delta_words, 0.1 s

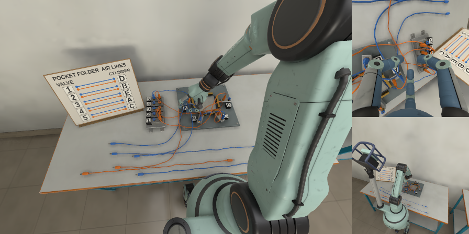R 45 564 387, -50 86 -9, -70 -34 63, 33, tips 0 -25 147, 21 13 147, -21 12 147. Base. Head -5 60. Camera 1551, 0 87 50, 100 0 0

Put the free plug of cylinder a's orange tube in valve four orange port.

R left 31 near 26 tipnear 9 cw 14 tipleft 5 close 1i500500500m500500500 B500500500
